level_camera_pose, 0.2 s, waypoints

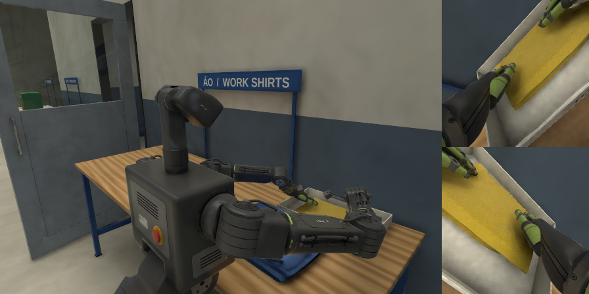R 509 615 934, 0 100 1, 63 -1 78, 29, tips 56 104 74, 27 144 97, 4 153 102, -18 145 98, -40 123 85. L 338 617 1093, 2 100 0, -88 1 -48, 30, tips 55 -104 74, 27 -144 97, 4 -153 102, -17 -144 97, -39 -121 88. Base. Camera 619, -1 26 96, 100 3 0
R627654483500600501563499578029t500500500i500500500m500500500r500500500l500500500 L585654523502600500412501452030t500500500i500500500m500500500r500500500l500500500 B500500500

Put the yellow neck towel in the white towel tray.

R628654484500600501563500577030i500499501m501499501l500501500 L585655523501600499412500452028t501500500m500503503r500499500l500498497
